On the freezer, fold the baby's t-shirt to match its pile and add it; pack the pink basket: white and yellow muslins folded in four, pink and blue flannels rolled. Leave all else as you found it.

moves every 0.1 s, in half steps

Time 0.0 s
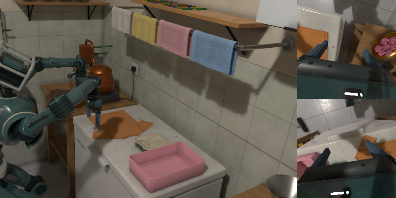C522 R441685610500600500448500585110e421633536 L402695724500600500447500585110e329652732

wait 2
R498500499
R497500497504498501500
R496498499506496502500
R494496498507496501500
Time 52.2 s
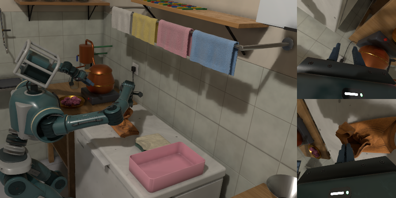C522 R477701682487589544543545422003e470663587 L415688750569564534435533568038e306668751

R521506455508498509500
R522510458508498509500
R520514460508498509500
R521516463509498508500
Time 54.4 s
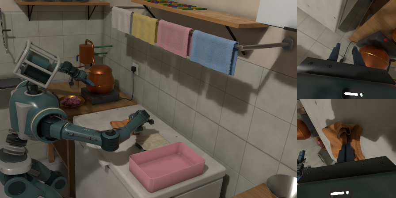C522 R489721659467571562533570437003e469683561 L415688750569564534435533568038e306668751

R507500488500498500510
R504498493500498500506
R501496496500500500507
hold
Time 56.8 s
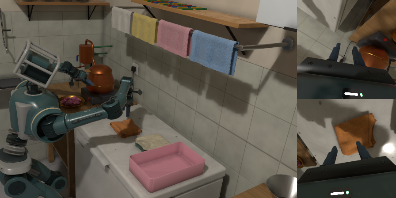C522 R480701675500599515547513413060e467656594 L415688750568564534435533568038e306667751

R479484535476500485500
R487490523486500489500
hold
hold
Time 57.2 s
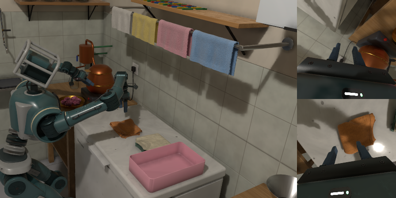C522 R476699680508600504547500412060e463652604 L415688750569564534435533568038e306667751

hold
R492532509495500503492
R485564519489500507484
R484576523486502507500
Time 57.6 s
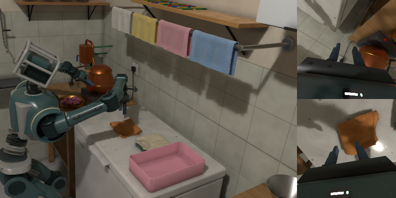C522 R475706682505600500547497412047e463656608 L415688750569564534435533568038e306667751

R485572521488502505500
R490556512492500504500
R496540505
R500532500
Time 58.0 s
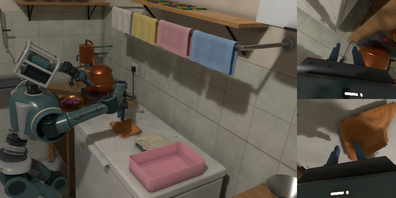C522 R473718685503600493547493412044e463662614 L415688750569564534435533568038e306667751

R500528500
R500518500
hold
hold
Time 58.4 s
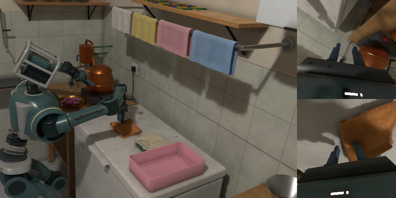C522 R473722685503600494547493412044e463664614 L415688750569564534435533568038e306667751

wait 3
R500506500
R503514500
R503514500
R501510498
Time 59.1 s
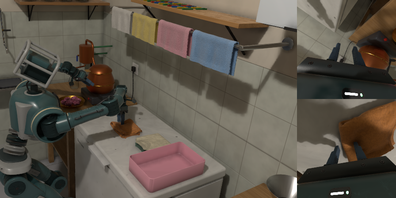C522 R473724685503600494547493412044e464665614 L415688750569564534435533568038e306667751

R500508500
R500506500
R500506500
hold
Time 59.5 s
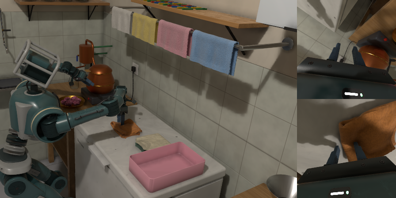C522 R473725685503600494547493412044e464665614 L415688750569564534435533568038e306667751

hold
R500506500
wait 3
R501506498
hold
hold
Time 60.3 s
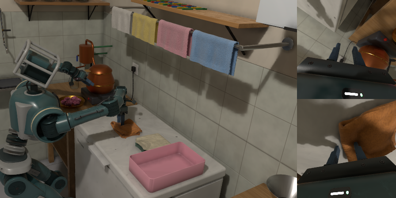C522 R473726685503600494547493412044e464665614 L415688750569564534435533568038e306667751

R500506500500500500497
R501506498497500497500
R501506498493500496500
R501508498491500495500
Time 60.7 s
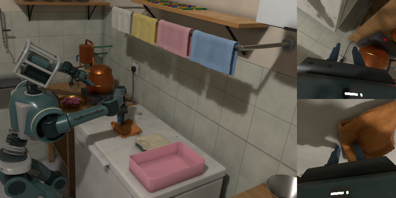C522 R473726684505599491546490412041e463665615 L415688750569564534435533568038e306668751

R501506498491500495494
R501504498
R501504498498500499493
R503504497
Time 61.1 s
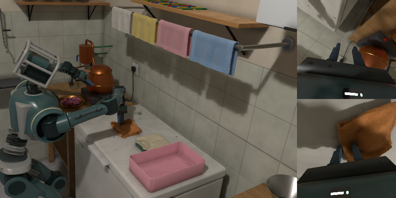C522 R474726684508599486546484413029e462665617 L415688750569564534435533568038e306667751

R501504496500500500496
hold
R501506498500500503494
R503504497
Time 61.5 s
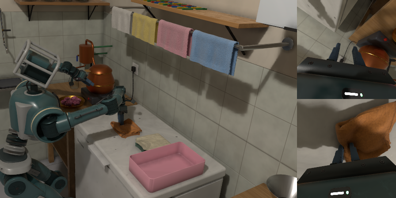C522 R474726683508599486546484413019e462664617 L415688750569564534435533568038e306667751

R503504497502500501495
R503504497
R501506496500500500495
hold
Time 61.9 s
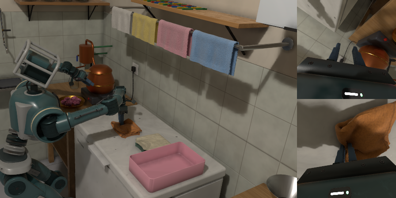C522 R474726683508599487546485413011e463664616 L415688750569564534435533568038e306667751

R503504497499500502496
R503504497
R501504496
R501504496
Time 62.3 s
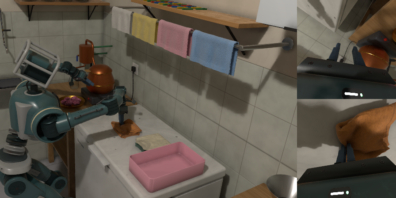C522 R474726682507599486546484413005e463664616 L415688750569564534435533568038e306668751

R502504494 L500500500
R503504497500500500500
R501504498
hold
R501506498
hold
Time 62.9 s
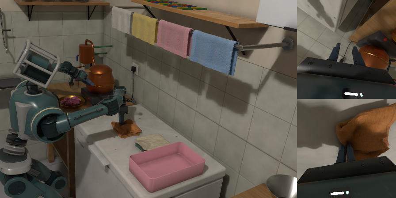C522 R475726682508599486546484413005e463664615 L415688750569564534435533568038e306668751

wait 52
R501504498
R501496498e501492498 L500490500e500490500
R501482498e501478498 L500476500e500476500
R501466498e501464498 L500464500e500462500
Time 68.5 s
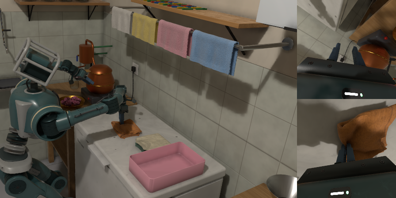C522 R475723681507599486546484413005e463662615 L415684750569564534435533568038e306665751

R500452500e501454498 L500454500e500454500
R499444502e498450499 L500446500e503450500
R500446500e498450499 L500446500e503452500
R500454500e500456500 L500454500e500456500
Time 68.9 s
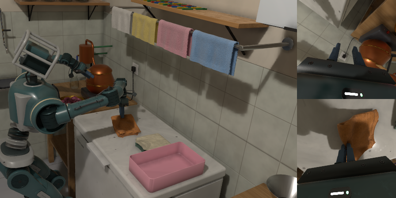C522 R475712681507599486546484413005e463652615 L415673750569564534435533568038e306655751

R500458500e501458498 L500458500e500458500
R500456500e500456500 L500458500e500456500
R500456500e500456500 L500458500e500456500
R500458500e500456500 L500458500e500456500
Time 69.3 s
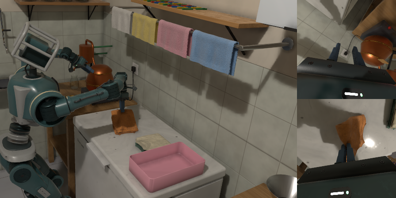C522 R475702681507599486546484413005e463642615 L415663750569564534435533568038e306645751

R500456500e500454500 L500456500e500456500
R500458500e500456500 L500460500e500456500
R500470500e500464500 L500472500e500462500
R500486500e500480500 L500484500e500478500
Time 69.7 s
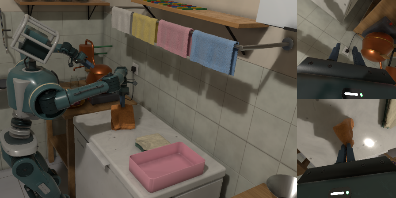C522 R475694681507599486546484413005e463633615 L415656750569564534435533568038e306636751

hold
hold
L500500500
hold
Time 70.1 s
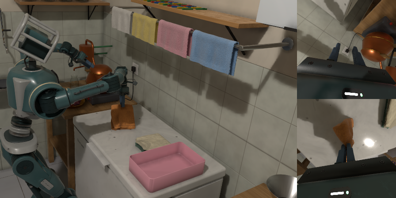C522 R475694681507599486546484413005e463632615 L415656750569564534435533568038e306635751

hold
hold
hold
hold
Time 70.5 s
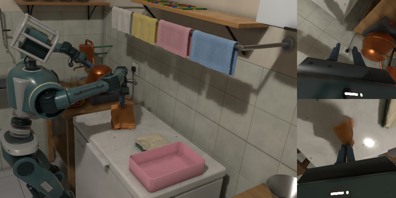C522 R475694681507599486546484413005e463632615 L415656750569564534435533568038e306635751

R507476482500496503500
R514450465501490508500
R517442460500488510500
R516448462500488510500
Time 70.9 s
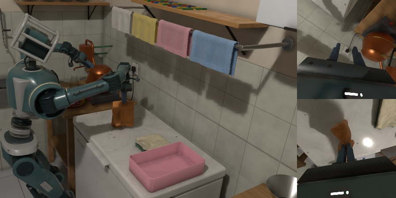C522 R478684675503599487553487416005e465629609 L415656750569564534435533569038e306635751

R515454463500488510500
R516462462498488509500
R515472463498484509500
R512482466501482508500
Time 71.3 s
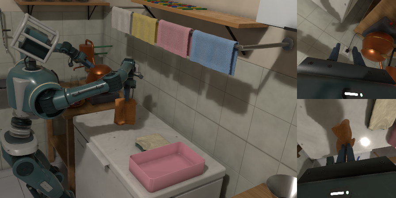C522 R481677666498599487563491423005e466626602 L415656750569564534435533568038e306635751

R511486468501480508500
R511486468501478508500
R513488469501478508500
R513488469501478508500
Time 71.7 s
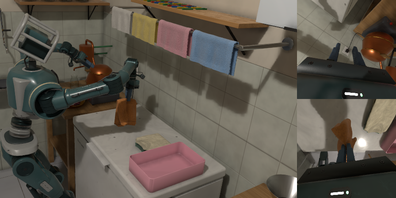C522 R484674659494599487575496434005e468626595 L415656750569564534435533568038e306635751

R510490469501478508500
R509490471501478508500
R510490472501478508500
R510492472501478508500
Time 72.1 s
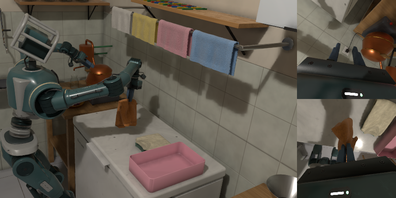C522 R486672653490599487585502448005e469627590 L415656750569564534435533568038e306635751

R509494471502478507500
R509494471502478507500e499492476
R510494469501478508500e497484479
R510496469502478510500e498490480
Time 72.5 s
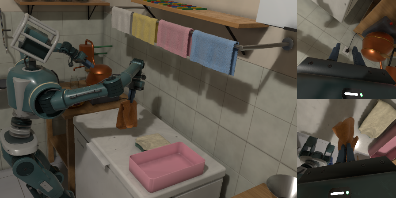C522 R488671646486598486593508463005e469625585 L415656750569564534435533568038e306635751

R510498469502478510500
R510498469501478508500e498496480
R510498469501478508500e497490482
R509498471502480510500e498496480
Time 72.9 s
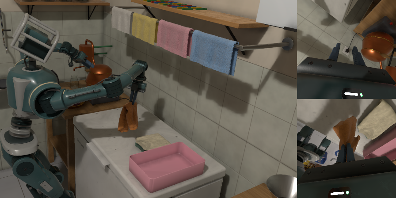C522 R490671640482597485597515479005e468624581 L415656750569564534435533568038e306635751

R509500471504480511500e500502482
R510502469504480511500e498498483
R510500469504480511500e497494485
R508500468504480511500e499496486
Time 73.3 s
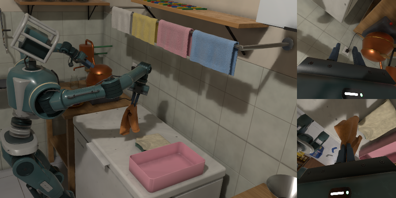C522 R492671633476596485597523495005e468624577 L415656750569564534435533568038e306635751

R508502468501478511500e497498487
R510502466502478510500e497494487
R510502469504480511500e497496487
R508502468504480511500
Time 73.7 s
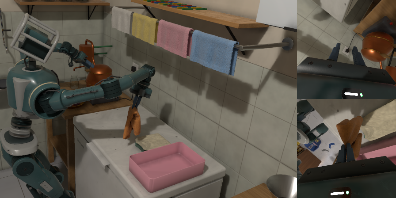C522 R494671626471594483594531511005e468623574 L415656750569564534435533568038e306635751

R508504468504480511500e499500489
R510506466503480513500e496496492
R508504468501480511500
R508504468502478510500
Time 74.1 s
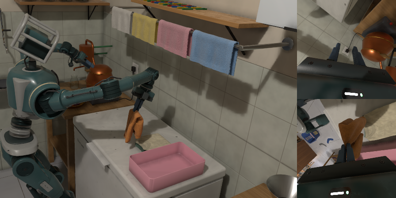C522 R496673619466592480589538526005e467623572 L415656750569564534435533568038e306635751

R508506468504480511500
R508508468504480511500
R508510468504478511500
R508508468502480510500
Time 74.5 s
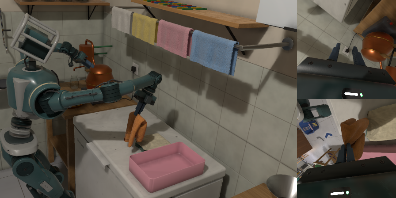C522 R498674611462590477580544541005e468626569 L415656750569564534435533568038e306635750

R505504481501488506500
hold
hold
hold
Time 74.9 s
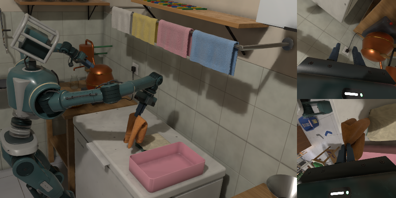C522 R498675610462589476578545544005e468626568 L415656750569564534435533568038e306635750

R500500500
hold
hold
hold
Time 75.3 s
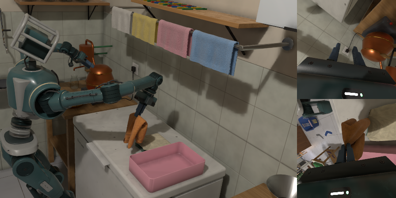C522 R498675610462589476578545544005e468626568 L415656750569564534435533568038e306635750

hold
hold
hold
hold
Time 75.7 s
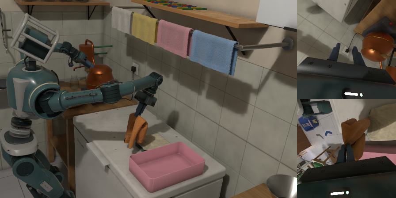C522 R498675610462589476578545544005e468626568 L415656750569564534435533568038e306635750

hold
hold
hold
hold
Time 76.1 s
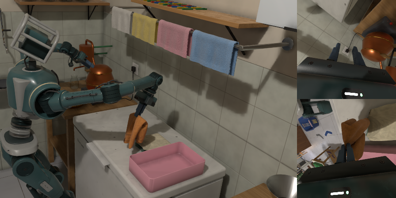C522 R498675610462589476578545544005e468626568 L415656750569564534435533568038e306635750

hold
hold
hold
hold
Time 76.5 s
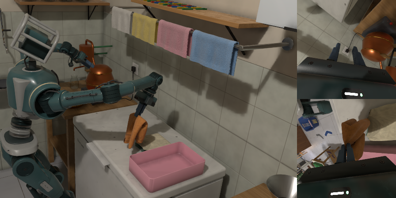C522 R498675610462589476578545544005e468626568 L415656750569564534435533568038e306635750

hold
hold
hold
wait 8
R502516501500500503500
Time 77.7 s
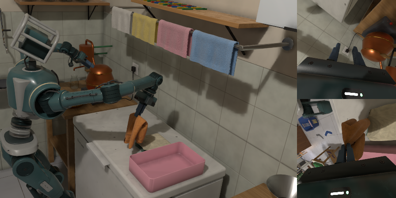C522 R498675610462589476578545544005e468626568 L415656750569564534435533568038e306635750

R503530500
R504532501499500502500
R507526504499500502500
R512518507500500500500
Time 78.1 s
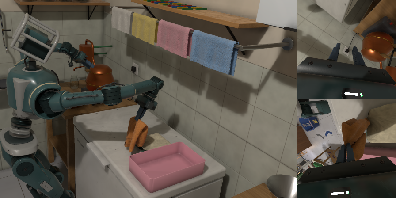C522 R499681610460588476577547544005e469629570 L415656750569564534435533568038e306635750

R517514511
R521510515501500498500
R527510517501500498500
R530508520501500498500
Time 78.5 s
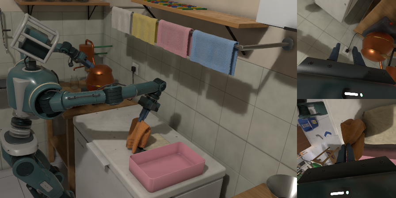C522 R503683613461589476577546544005e470631576 L415656750569564534435533568038e306635750

R530508520501500498500
R529510519503500497500
R527512517
R527512517502500494500
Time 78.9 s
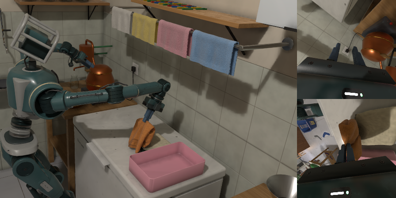C522 R510686617462590477578544544005e471634585 L415656750569564534435533568038e306635750

R526512516504500493500
R524514515505500491500
R524516515506498489500
R524516515505500491500
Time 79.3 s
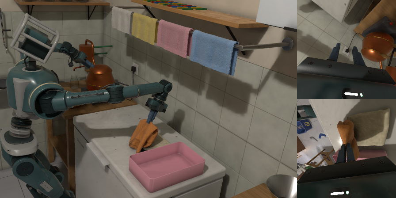C522 R516689620468593480581538546005e471636590 L415656750569564534435533568038e306635750

R524516515506500492500
R524518515506500492500
R523518513505500491500
R523518513505500491500
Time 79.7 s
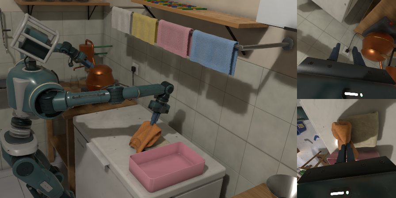C522 R521693624474595484583531547005e471639594 L415656750569564534435533568038e306635750

R523518513506500489500
R521520512506500489500
R521522512505500491500
R520522514505500491500
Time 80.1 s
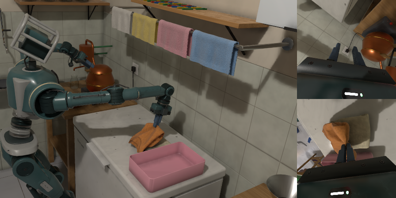C522 R526697626481597488585523548005e471641597 L415656750569564534435533568038e306635750

R520522514505500491500
R521522512508500491500
R521522512508500491500
R520522511505500491500
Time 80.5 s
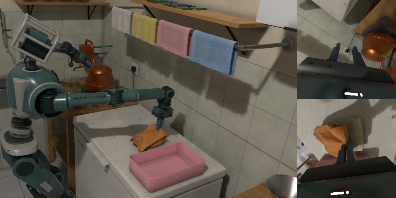C522 R530702629487599493586515549005e470644599 L415656750569564534435533568038e306635750

R517524511505500491500
R518524510505500491500
R518526507505500491500
R516528508506500492500
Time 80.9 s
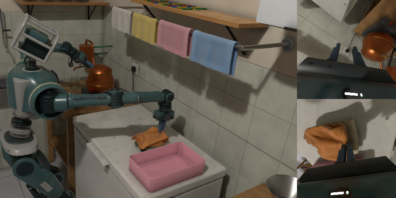C522 R534707631494600496587507549005e470647600 L415656750569564534435533568038e306635750

R515526510506500492500
R515526510505500491500
R514526509504500493500
R509516505
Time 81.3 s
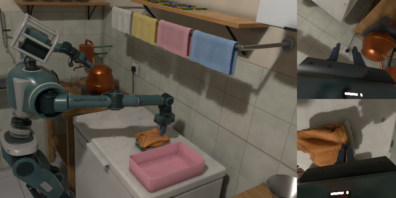C522 R537713633499600500587501549005e470650601 L415656750569564534435533568038e306635750

hold
hold
hold
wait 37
R500500500500500500505
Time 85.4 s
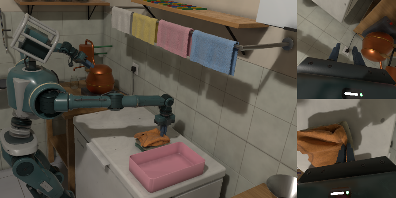C522 R538714633500600500587500549005e470651602 L415656750569564534435533568038e306635750

hold
hold
hold
hold
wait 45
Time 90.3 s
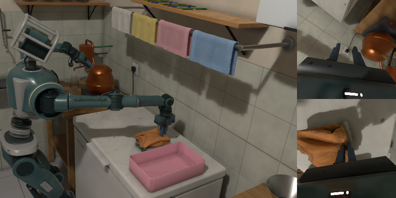C522 R538714633500600500587500549009e470651602 L415656750569564534435533568038e306635750

R502500501500500500509
hold
hold
hold
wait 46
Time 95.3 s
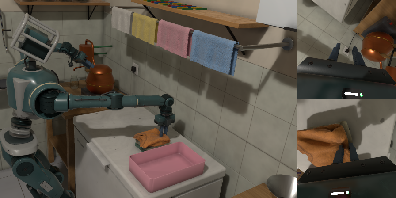C522 R538714633500600500587500549018e470651603 L415656750569564534435533568038e306635750

R500500500500500500509
R500498500
hold
hold
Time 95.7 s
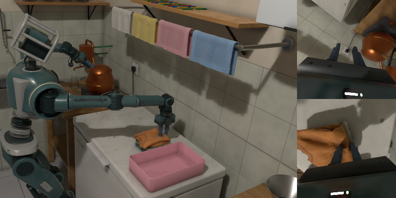C522 R538713633500600500587500549027e470651603 L415656750569564534435533568038e306635750

R502500501500500500509
hold
hold
hold
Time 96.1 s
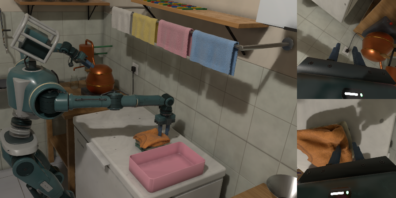C522 R538713634500600500587500549036e469652604 L415656750569564534435533568038e306635750

R501488498
R501464498
R500448500500500500504
R498446499
